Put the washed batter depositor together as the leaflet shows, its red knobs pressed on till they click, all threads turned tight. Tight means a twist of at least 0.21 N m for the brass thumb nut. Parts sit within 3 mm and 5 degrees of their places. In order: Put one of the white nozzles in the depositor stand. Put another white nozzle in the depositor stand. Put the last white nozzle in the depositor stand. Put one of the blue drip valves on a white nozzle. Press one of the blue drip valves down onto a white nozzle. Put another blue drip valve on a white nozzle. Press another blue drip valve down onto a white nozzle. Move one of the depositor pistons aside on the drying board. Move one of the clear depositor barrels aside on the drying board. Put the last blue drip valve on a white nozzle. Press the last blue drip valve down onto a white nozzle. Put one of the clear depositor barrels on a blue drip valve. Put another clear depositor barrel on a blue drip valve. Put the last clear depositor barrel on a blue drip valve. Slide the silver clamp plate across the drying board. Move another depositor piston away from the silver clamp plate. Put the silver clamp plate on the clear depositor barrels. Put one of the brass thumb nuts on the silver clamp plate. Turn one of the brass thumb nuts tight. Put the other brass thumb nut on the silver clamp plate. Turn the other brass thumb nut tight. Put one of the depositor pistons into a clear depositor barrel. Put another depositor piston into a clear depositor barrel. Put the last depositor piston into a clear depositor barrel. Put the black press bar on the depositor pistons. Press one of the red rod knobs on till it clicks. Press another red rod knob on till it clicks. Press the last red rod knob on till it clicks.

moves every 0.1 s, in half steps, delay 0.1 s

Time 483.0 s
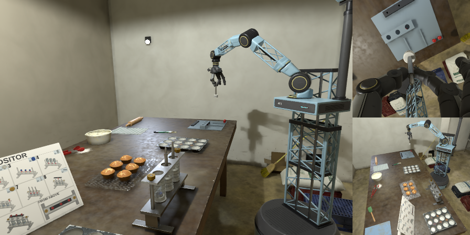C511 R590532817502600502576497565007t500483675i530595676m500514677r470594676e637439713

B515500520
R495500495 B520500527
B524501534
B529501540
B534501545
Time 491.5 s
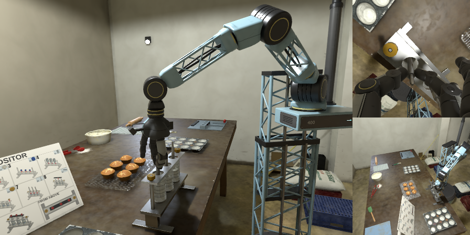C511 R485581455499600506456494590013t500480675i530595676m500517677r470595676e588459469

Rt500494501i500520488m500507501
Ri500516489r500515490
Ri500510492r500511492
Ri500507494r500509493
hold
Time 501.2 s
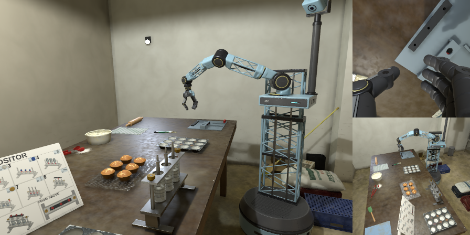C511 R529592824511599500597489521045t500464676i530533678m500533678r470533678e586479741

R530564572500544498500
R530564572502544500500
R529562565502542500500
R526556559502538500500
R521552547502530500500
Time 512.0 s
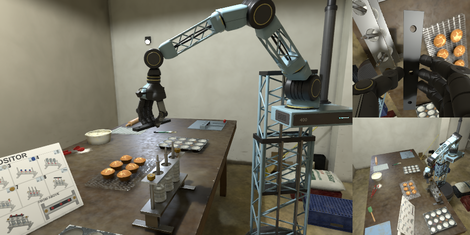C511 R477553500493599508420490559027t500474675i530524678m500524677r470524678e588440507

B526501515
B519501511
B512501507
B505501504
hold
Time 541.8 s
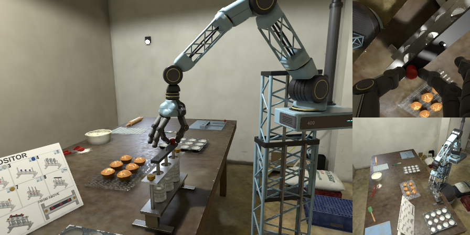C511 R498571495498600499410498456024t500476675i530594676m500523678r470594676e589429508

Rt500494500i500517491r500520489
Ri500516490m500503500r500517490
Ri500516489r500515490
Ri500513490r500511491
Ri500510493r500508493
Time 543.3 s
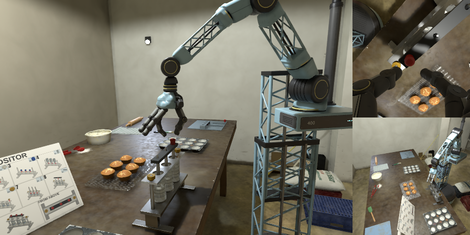C511 R495562498497600499410497456037t500469675i530625657m500529678r470625657e591427511

R463498537
R476500526
R489500512
hold
hold
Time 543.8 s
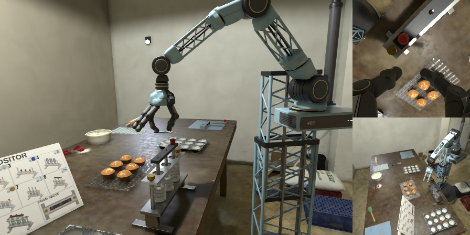C511 R487560507498600499411498455037t500469675i530625657m500529678r470625657e586430514

hold
B499500499
B495500494
B488500487
B480500478
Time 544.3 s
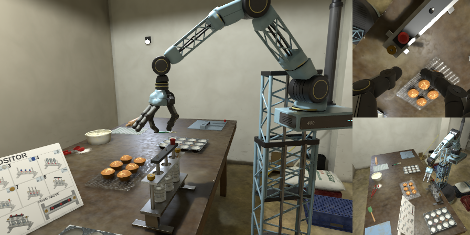C511 R486561508498600500410498456037t500469675i530625657m500529678r470625657e586430515

R499500506 B473501471
B466501464
R501500504 B459501458
B453502451
R501498506 B448503443
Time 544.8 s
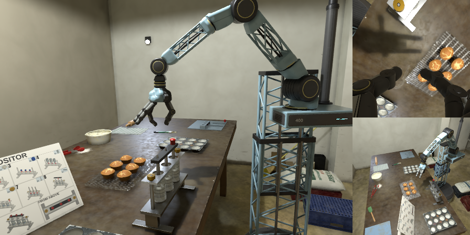C511 R480561545498600500406498467037t500469675i530625657m500529678r470625657e580430540

B443503438
B438504434
B434504429
B432505426
B430505424
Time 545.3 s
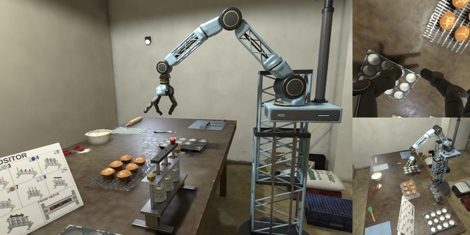C511 R482561620498600500401498490037t500469675i530625657m500529678r470625657e578430592

B428505422
R502498500 B427505422
B427506421
B428506422
B429505425
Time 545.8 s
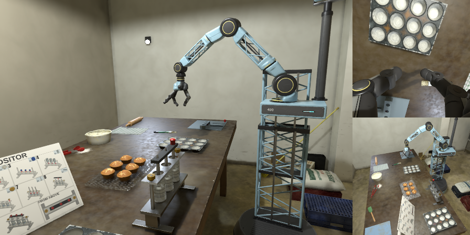C511 R513561717499600501403498522037t500469675i530625657m500529678r470625657e598430665

B432505428
B435505430
B439504434
B443504440
B448503444
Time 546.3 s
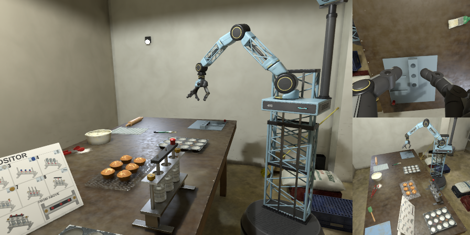C511 R556561780498600501411498545037t500469675i530625657m500529678r470625657e621430705

R501500496 B454503451
R499500496 B460502458
B466502465
R497498497 B473502473
B481501481
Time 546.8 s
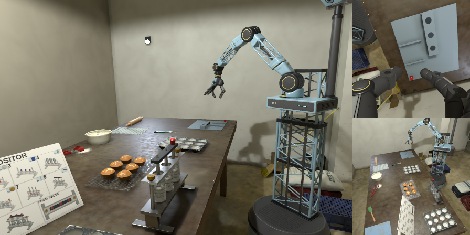C511 R597561819498600501420498560037t500469675i530625657m500529678r470625657e648430733

R495500495 B488501490
hold
hold
hold
hold
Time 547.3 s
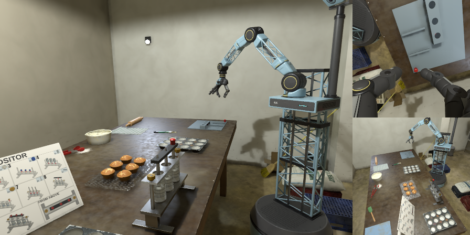C511 R606561826499600501422498563037t500469675i530625657m500529678r470625657e655430739

hold
hold
hold
hold
R506514509
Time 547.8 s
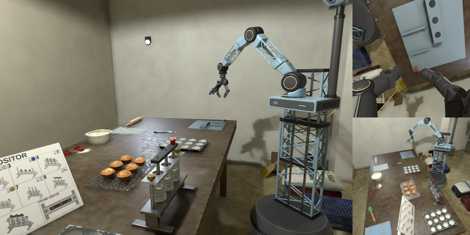C511 R607561826499600501423498564037t500469675i530625657m500529678r470625657e655430739

R510532522
R513552535
R518564543
R521576547
R523580554500500500500
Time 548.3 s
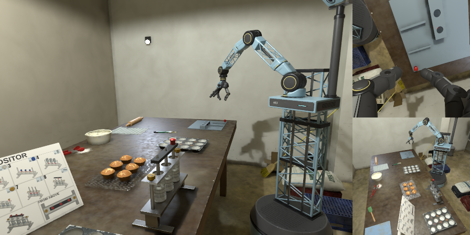C511 R610571833499600501423499564037t500469675i530625657m500529678r470625657e653436746

R525586556
R524586558500498500500
R523586556500498500500
R523584556
R523584556
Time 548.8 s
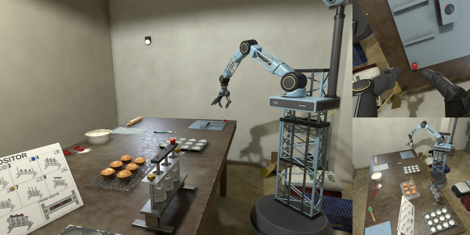C511 R617595849500600500422500563037t500469675i530625657m500529678r470625657e651458766

R521582554500500500500
R519574545
R513564534
R508548518
R503536507
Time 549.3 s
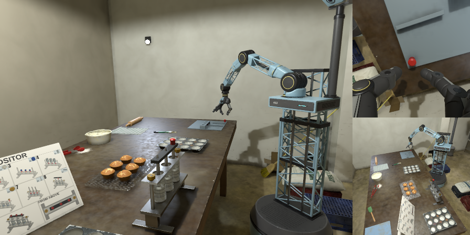C511 R621614861500600499422501563037t500469675i530625657m500529678r470625657e652473775

R500520500
hold
hold
hold
hold
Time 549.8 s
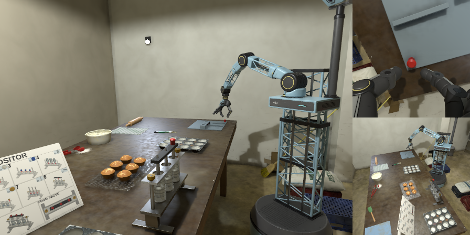C511 R622619862500600499422500563037t500469675i530625657m500529678r470625657e651476777

R500512500
R500528498
R498540498
R498542500
R500536500
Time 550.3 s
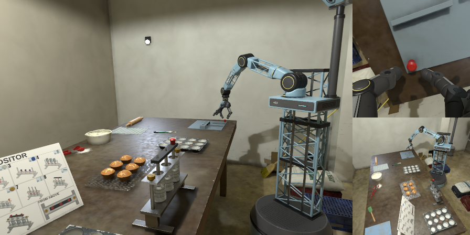C511 R621624861500600499422500563037t500469675i530625657m500529678r470625657e651480778

R500526498
R500514498
R500504500
hold
hold
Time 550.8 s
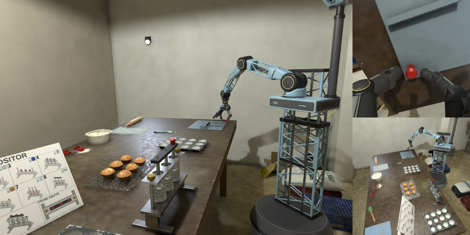C511 R621630861500600499422500563037t500469675i530625657m500529678r470625657e650484780

Rt500503501m500496500
Rt500506501m500493500
Rt500509500m500490500
Rt500506500m500495500
Rt500506500m500494500
Rt500507498i500499501m500488496
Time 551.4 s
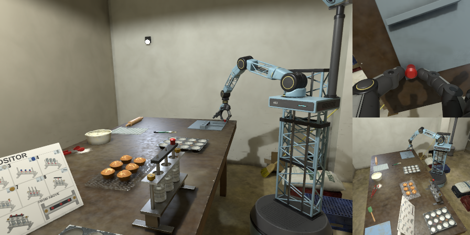C511 R621630861500600499422500563023t500476676i530625657m500521679r470625657e650484780

Rt500522490i500494505m500465482r500497503
Rt500535481i500493506m500448466r500493506
R498488498t500538478i500492506m500445461r500491508
R497470495t500538478i500492506m500444460r500492506
R486450487t500537479i500492506r500491506
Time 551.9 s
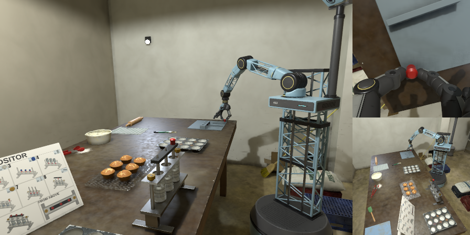C511 R621628861500600499422500563017t500479675i530617663m500520678r470617663e650483779

R470438475i500492505r500494504
R453428461i500492505
R444424453i500492505r500502499
R441420449i500492505
R441418449i500492504
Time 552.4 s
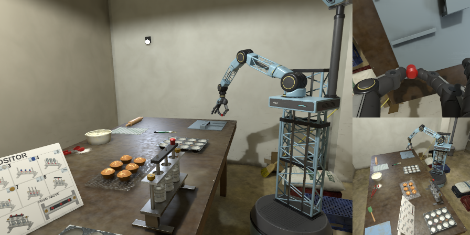C511 R611611853500600500422500563017t500480675i530605671m500520678r470605672e647470771

R441418449i500493503
R441418451
R441420451i500496502
R441420449
R441420449
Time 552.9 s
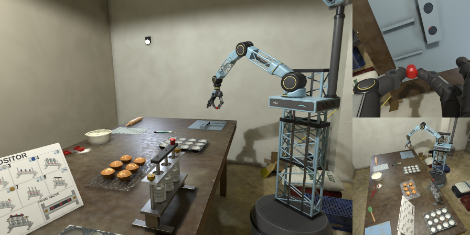C511 R595589839500600500422500563017t500480675i530595676m500520678r470607671e642455757

R439418448500502500500
R439418448
R441420449
R443420451
R443420451498500500500
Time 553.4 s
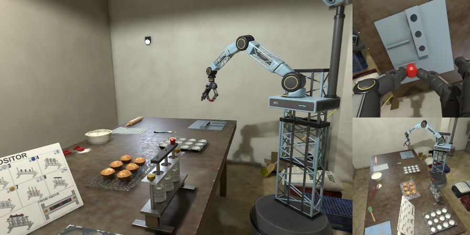C511 R579568826500600500423500564016t500480674i530594677m500519678r470607671e639445743

R445426451
R450432457
R460446467
R470462475
R483476486
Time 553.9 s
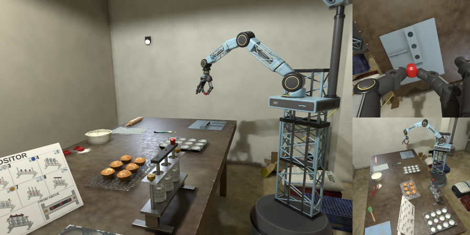C511 R566549814500600500423500564016t500480674i530594677m500519678r470607671e637439732

hold
hold
hold
hold
B501500502
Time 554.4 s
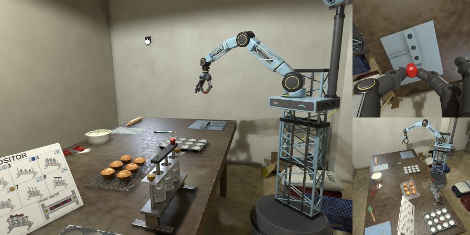C511 R565548814500600500423500564016t500480674i530594677m500519678r470607671e637438732

B506500507
B513500514
B521500519
B528500522
R498498498t500535481m500444459 B534500527
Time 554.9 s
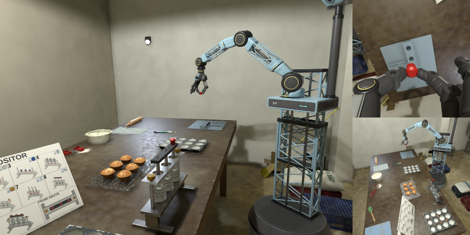C511 R550548798500600499418500558016t500480674i530594677m500519678r470607671e630438724

B540500535
R499500496 B546501543
B552501550
R497500493 B556501556
B560502562
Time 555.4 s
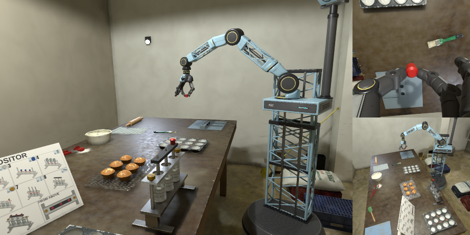C511 R514548751500600499410500543016t500480674i530594677m500519678r470607671e607438694

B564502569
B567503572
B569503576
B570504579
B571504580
